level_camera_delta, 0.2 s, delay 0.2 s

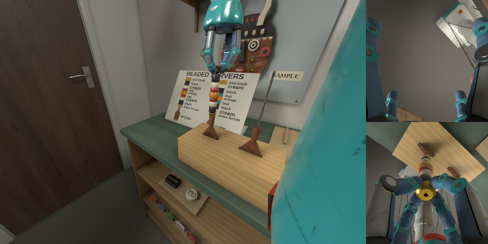R 88 11 338, 1 100 1, 68 0 -73, 17, tips 0 -17 122, 15 0 124, 0 14 122, -16 0 123. L -390 -170 37, 0 100 0, 66 0 75, 126, tips 0 73 123, 73 0 123, 0 -73 123, -73 0 123. Base. Head -49 26. Camera 1104, 0 44 90, 100 0 0

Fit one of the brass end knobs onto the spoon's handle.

R500502500501600500485t500514493i477497487m500481488r522497488 L500500501 B500500500
